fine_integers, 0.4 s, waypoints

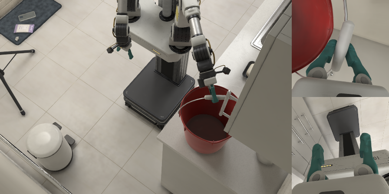R 303 -16 1035, 0 0 -100, 0 -100 0, 72. L 398 558 1303, 48 71 -52, 44 32 84, 12. Camera 1064 752 2564, -36 -30 -89, -61 80 -2
30311,-1606,103471,-31416,2,8,7200,39786,55811,130286,9879,23858,14158,1250

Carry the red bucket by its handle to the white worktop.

30244,-1666,103460,-31404,-2,-16,7200,39634,55682,129725,9854,23867,14103,3
